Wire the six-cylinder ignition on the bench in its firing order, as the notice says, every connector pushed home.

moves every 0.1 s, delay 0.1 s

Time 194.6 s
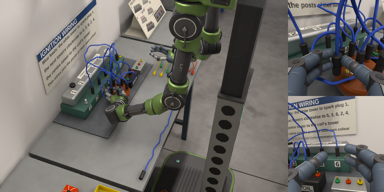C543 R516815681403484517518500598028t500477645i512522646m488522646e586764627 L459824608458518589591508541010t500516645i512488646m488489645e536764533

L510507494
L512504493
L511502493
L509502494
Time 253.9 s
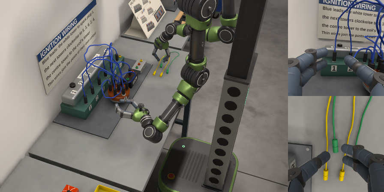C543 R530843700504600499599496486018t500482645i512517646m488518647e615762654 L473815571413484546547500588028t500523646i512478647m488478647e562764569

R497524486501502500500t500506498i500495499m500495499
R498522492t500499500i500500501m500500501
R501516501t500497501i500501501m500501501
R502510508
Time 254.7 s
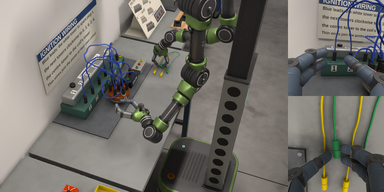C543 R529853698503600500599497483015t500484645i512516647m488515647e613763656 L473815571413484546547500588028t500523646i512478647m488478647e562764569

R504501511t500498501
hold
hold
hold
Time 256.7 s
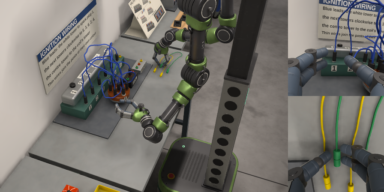C543 R530853702503600499596496471015t500483646i512516647m488515647e613763656 L473815571413484546547500588028t500523646i512478647m488478647e562764569

Rt500505500i500495500m500495500
Rt500504500
R502502500t500504500i500494500m500494500
Rt500505500i500494500m500499500
Rt500500501i500494499
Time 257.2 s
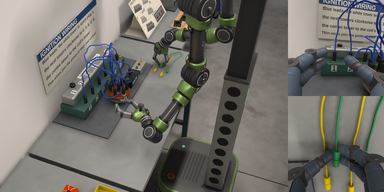C543 R530853702504600499596496471008t500486645i512511647m488512647e613763656 L473815571413484546547500588028t500523646i512478647m488478647e562764569

Rt500502499i500497499m500496499
Rt500506498i500494498m500493498
Rt500509496i500492497m500491497
Rt500510496i500492496m500491496
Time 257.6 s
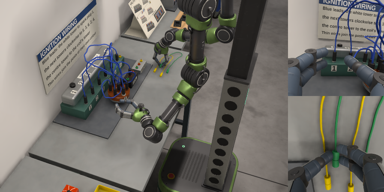C543 R530853702503600499596496471006t500487646i512509647m488511647e613763656 L473815571413484546547500588028t500523646i512478647m488478647e562764569

Rm500491497
R501499500i500493497
R502495500
R502490501
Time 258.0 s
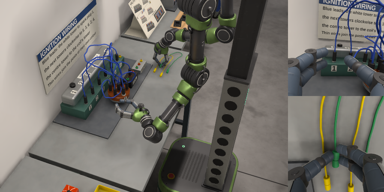C543 R530853702504600499596496471005t500488645i512509647m488510647e613763656 L473815571413484546547500588028t500523646i512478647m488478647e562764569

R502485502
R501483502
R502483502
R501487501
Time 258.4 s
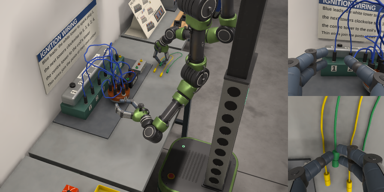C543 R530849703504600499596496471005t500488645i512509647m488510647e614763655 L473815571413484546547500588028t500523646i512478647m488478647e562764569

R501492501
hold
hold
R501499500
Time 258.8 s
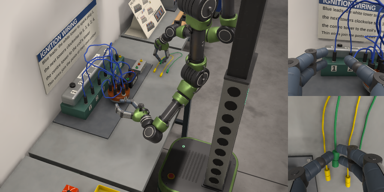C543 R530846703504600499596496471005t500488645i512509647m488510647e614762655 L473815571413484546547500588028t500523646i512478647m488478647e562764569

hold
hold
R501498499502498501500
R500497499504496502500
R501494499508493504500
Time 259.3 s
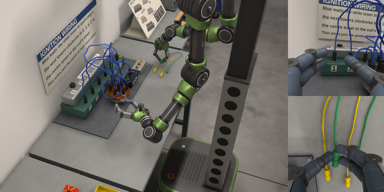C543 R530846703504600500596496472005t500488645i512509647m488510647e615762654 L473815571413484546547500588028t500523646i512478647m488478647e562764569

R501491500511491507500
R502488499514488508500
R501486499516487509500
R502484499517486509500
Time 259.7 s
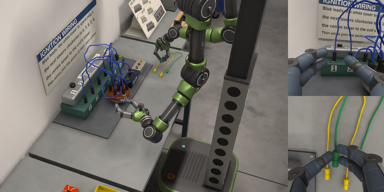C543 R530843703496599512598506482005t500488645i512509647m488510647e619761652 L473815571413484546547500588028t500523646i512478647m488478647e562764569

R501483499518486508500
R501483499518487508500
R500483498518487508500
R500484497519487508500
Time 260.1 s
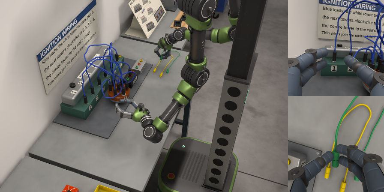C543 R530837703484594530599517500005t500488645i512509647m488510647e627758650 L473815571413484546547500588028t500523646i512478647m488478647e562764569

R500484496519487508500
R499485494519487508500
R499486493519488508500
R498488493516490506500
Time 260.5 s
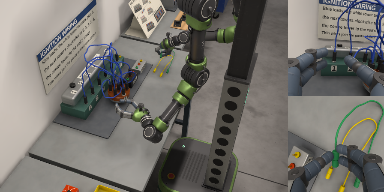C543 R529832702471584546595523519005t500488645i512509647m488510647e635755649 L473815571413484546547500588028t500523646i512478647m488478647e562764569

R499491494514492505500
R498491493514492505500
R499492492515492505500
R498491491515492505500
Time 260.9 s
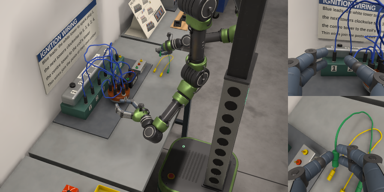C543 R529829700461573556592525532005t500488645i512509647m488510647e640753652 L473815571413484546547500588028t500523646i512478647m488478647e562764569

R498492492513492504500
R497492490513492505500
R497492488515491505500
R496492485518490506500
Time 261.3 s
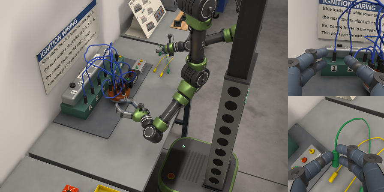C543 R528826698452562563587523543005t500488645i512509647m488510647e643752657 L473815571413484546547500588028t500523646i512478647m488478647e562764569

R496492483520490505500
R496493481521490505500
R496494480522491505500
R496495478522491504500
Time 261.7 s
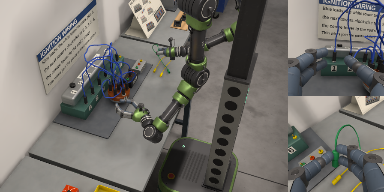C543 R526823692442544568580517557005t500488645i512509647m488510647e644752668 L473815571413484546547500588028t500523646i512478647m488478647e562764569

R495495476522491504500
R495495475522491504500
R496495473522491504500
R498495472522492504500
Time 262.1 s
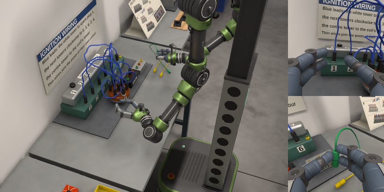C543 R524821685433524570573505568005t500488645i512509647m488510647e638754680 L473815571413484546547500588028t500523646i512478647m488478647e562764569

R499495472521493504500
R500496475518494503500
R500496479514495502500
R501498485509497501500
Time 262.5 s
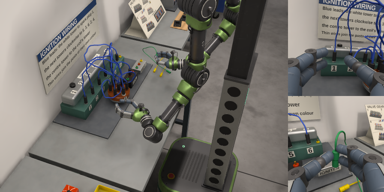C543 R523819676427506568567492573005t500488645i512509647m488510647e628756688 L473815571413484546547500588028t500523646i512478647m488478647e562764569

R501499491505498501500
hold
hold
hold
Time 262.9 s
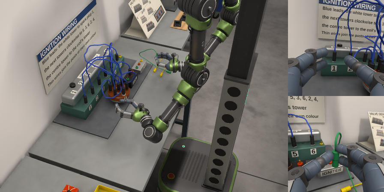C543 R523818673425501566566488574005t500488645i512509647m488510647e625757690 L473815571413484546547500588028t500523646i512478647m488478647e562764569

R500501501501500498500
R500502502502499494500
R499505503504498489500
R499508504505497485500
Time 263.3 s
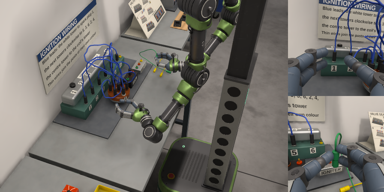C543 R523819673425503566565485574005t500488645i512509647m488510647e625757690 L473815571413484546547500588028t500523646i512478647m488478647e562764569

R499511504505496482500
R500513504504494480500
R500515503502492479500
R499514501500489480500
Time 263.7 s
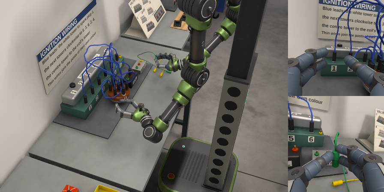C543 R523823675424514563557468576005t500488645i512509647m488510647e631755688 L473815571413484546547500588028t500523646i512478647m488478647e562764569

R499513499497488484500
R501514499496488487500
R501514498495488490500
R500510497494489496500e511498459 Le501501500
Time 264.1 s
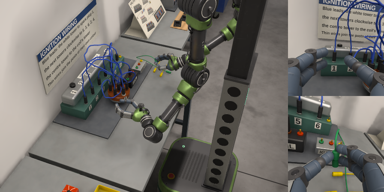C543 R522828675421530553541461583005t500488645i512509647m488510647e640753679 L473815571413484546547500588028t500523646i512478647m488478647e562764569

R496502496492489503500
R494495496491490510500
R491492497491491516500
R492489499492493520500
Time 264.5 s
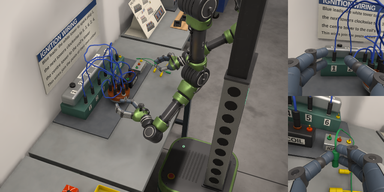C543 R522830673415533541531469590005t500488645i512509647m488510647e643753666 L473814571413484546547500588028t500523646i512478647m488478647e562765569

R494488501494494522500
R495488503495496523500
R489488507497497521500
R480491511498498518500
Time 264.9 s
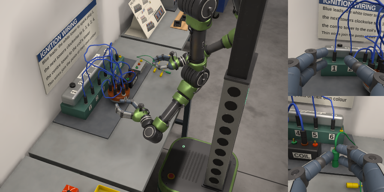C543 R519826673407515533531483594005t500488645i512509647m488510647e637755655 L473815571413484546547500588028t500523646i512478647m488478647e562764569

R469494514499499512500
R460498515
R454500516
R452501516
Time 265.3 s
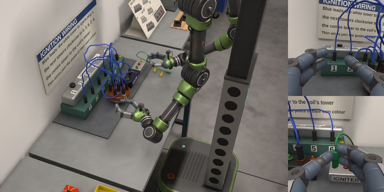C543 R509824678405502532532488594005t500488645i512509647m488510647e626759655 L473815571413484546547500588028t500523646i512478647m488478647e562764569

R457506515
R465513512
R477520508
R488523504
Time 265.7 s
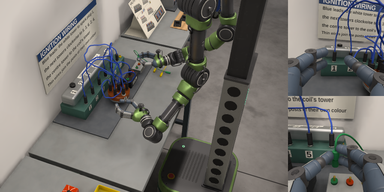C543 R496827682405502532532488594005t500488645i512509647m488510647e614763660 L473815571413484546547500588028t500523646i512478647m488478647e562764569

R496522501
R500518500
R501512500
hold
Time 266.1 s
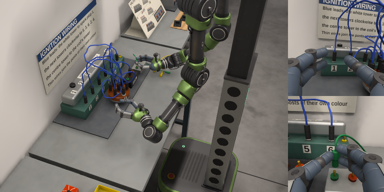C543 R494834683405502532532488594005t500488645i512509647m488510647e605764663 L473815571413484546547500588028t500523646i512478647m488478647e562764569

hold
hold
hold
hold
